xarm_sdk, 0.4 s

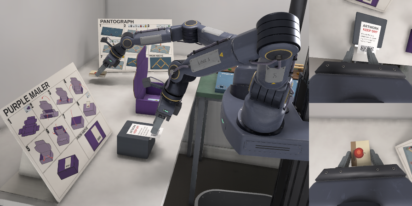R 772 -378 57, 64 2 -76, 3 -100 0, 59. L 418 254 119, 34 -14 -93, -4 -99 13, 41. Base. Camera 332 1276 677, 8 -90 -42, -99 -11 4
right.set_servo_cartesian([771.8, -378.0, 57.0, 179.9, -40.2, 1.6])
right.set_gripper_position(455)
left.set_servo_cartesian([417.7, 253.9, 119.4, 172.2, -19.9, 0.1])
left.set_gripper_position(314)
base.move(0.0, 0.0, 0.0)

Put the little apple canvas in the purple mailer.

right.set_servo_cartesian([771.7, -377.7, 77.9, 180.0, -40.0, 1.7])
right.set_gripper_position(409)
left.set_servo_cartesian([417.5, 254.1, 119.5, 172.2, -19.9, 0.1])
base.move(0.0, -0.1, 0.0)
